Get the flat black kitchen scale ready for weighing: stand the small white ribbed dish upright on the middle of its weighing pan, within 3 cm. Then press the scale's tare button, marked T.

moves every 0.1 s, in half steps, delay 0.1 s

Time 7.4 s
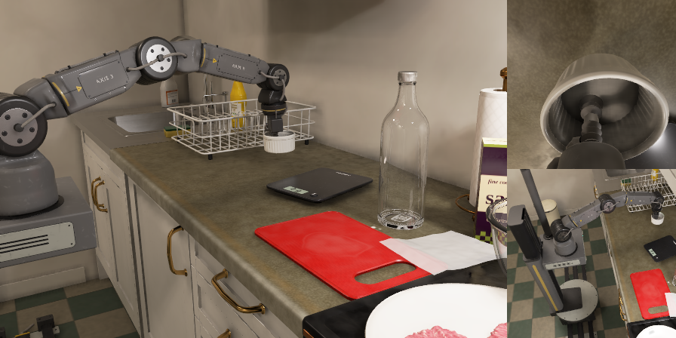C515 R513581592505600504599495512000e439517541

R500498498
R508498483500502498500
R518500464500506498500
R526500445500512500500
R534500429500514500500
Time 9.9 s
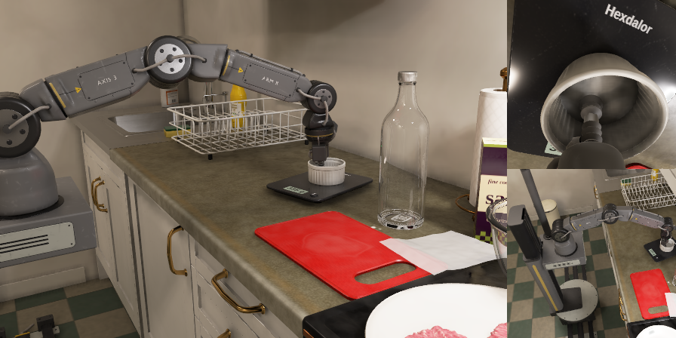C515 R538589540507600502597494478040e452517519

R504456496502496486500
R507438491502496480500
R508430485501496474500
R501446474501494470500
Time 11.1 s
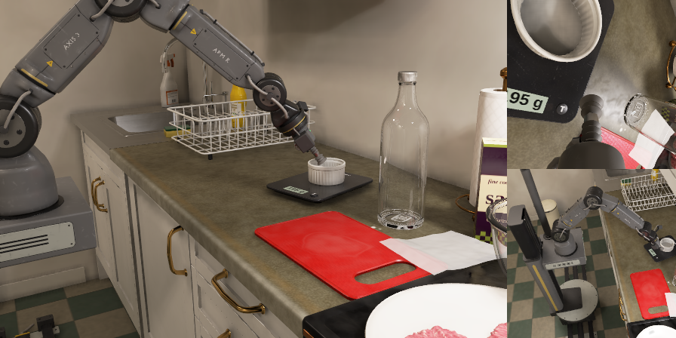C515 R534573518560579509580441489040e435483507

R493506473500496484500
R495502487501498490500
hold
hold
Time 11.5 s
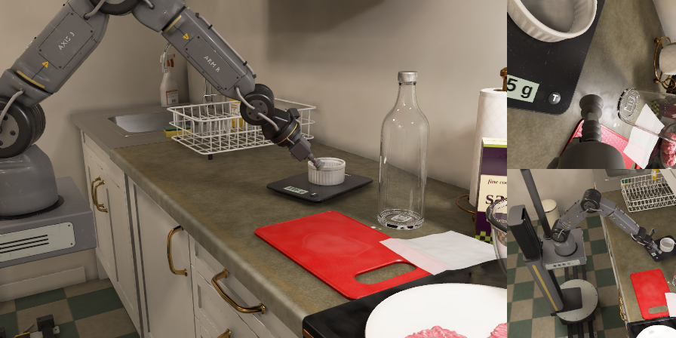C515 R533574513568572511573432490040e435481498

hold
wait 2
R498522502
R494542501500500502500
R494550501
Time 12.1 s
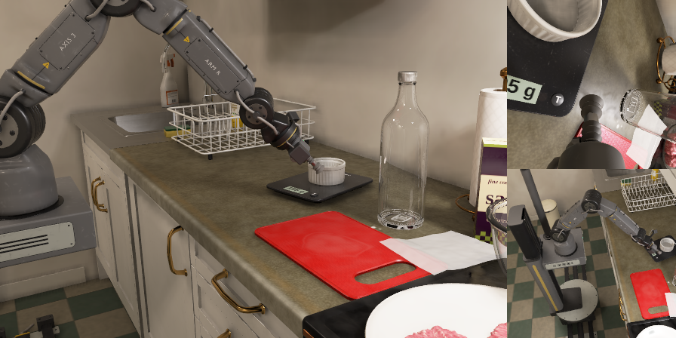C515 R532578513568572511573433490040e436482497

R494548503498498500500
R496540502
R498530500
R500520500
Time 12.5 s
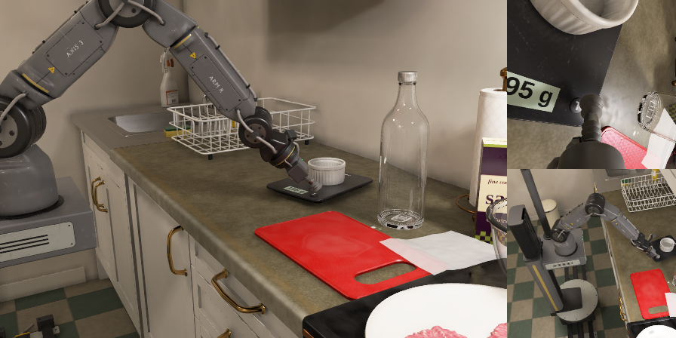C515 R532587514568573510573433491040e440486497

R500516500
R500510500
hold
hold
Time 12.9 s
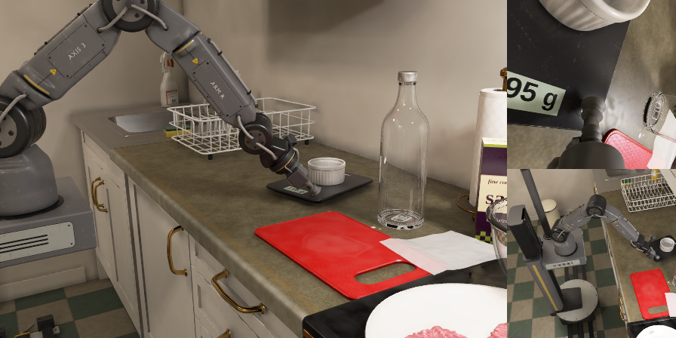C515 R532590514568573510573433491040e442488496

R498484500
R494462499
R482446498
R466438496
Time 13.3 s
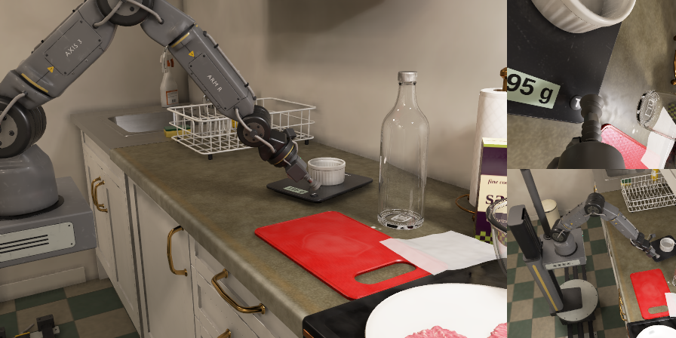C515 R530584513568573511573433491040e439486497

R451436492
R441438489
R439440489
R443446492
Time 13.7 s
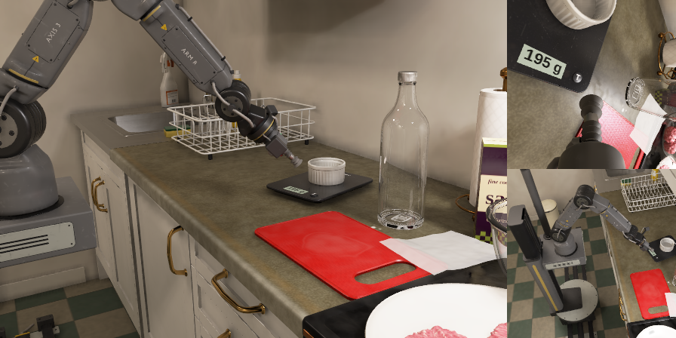C515 R519570512568573511573433491040e427474495

R455456493500500502500
R468468494
R484482498
hold
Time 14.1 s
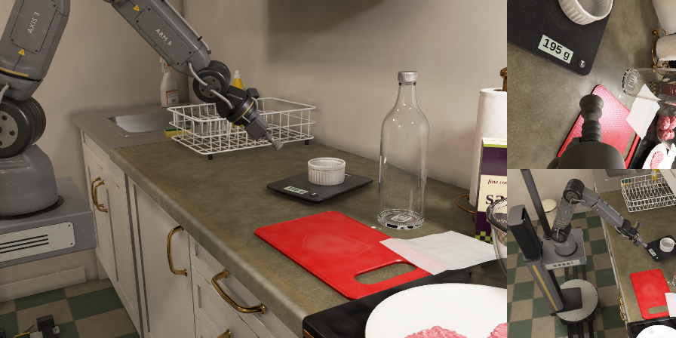C515 R510561510568573511574433491040e414466494

R500502500
hold
hold
hold
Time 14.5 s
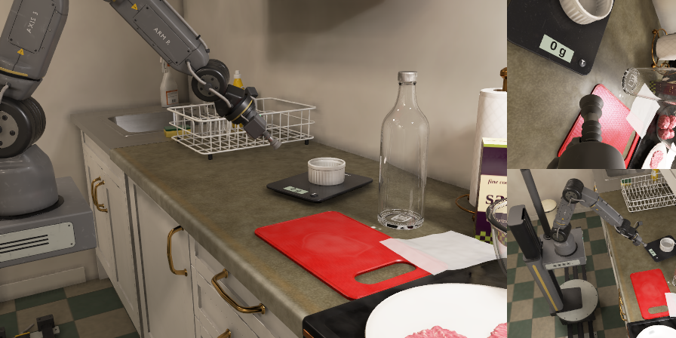C515 R509561510567573511574433491040e413466494

hold
hold
hold
hold
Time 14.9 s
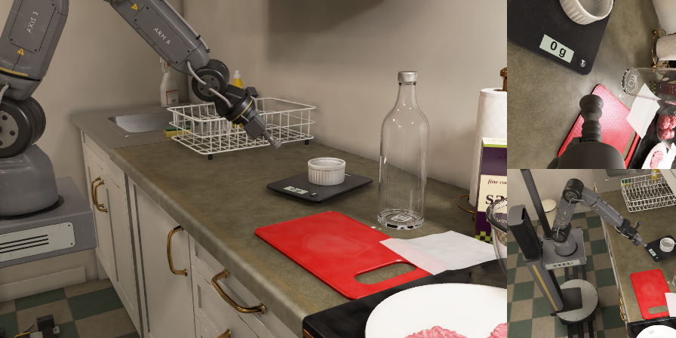C515 R509561510567573511574433491040e413466494

hold
hold
hold
hold
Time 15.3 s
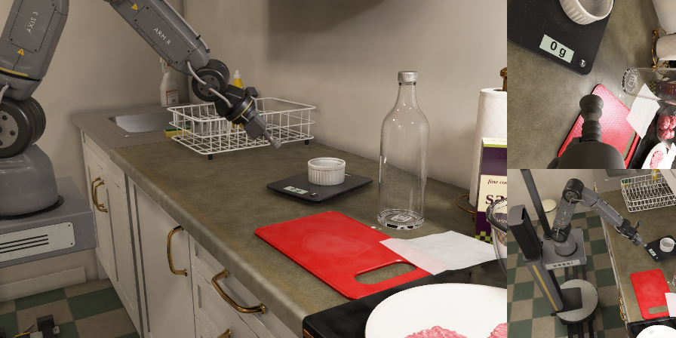C515 R509561510567573511574433491040e413466494

done
